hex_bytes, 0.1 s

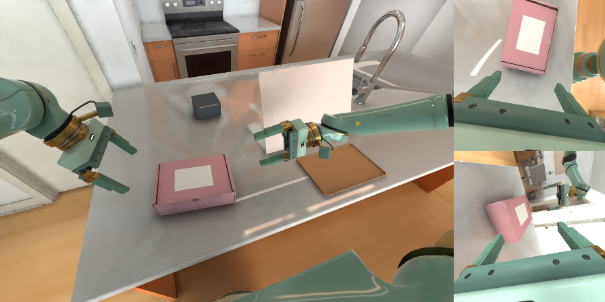R 98 359 338, -95 26 -18, -26 -96 -5, 110. L -246 342 263, 42 91 9, 19 1 -98, 110. Base. Camera 519, 0 73 68, 100 0 0

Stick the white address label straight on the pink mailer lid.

8008008008008008000007FF8087FA800800800000800800800
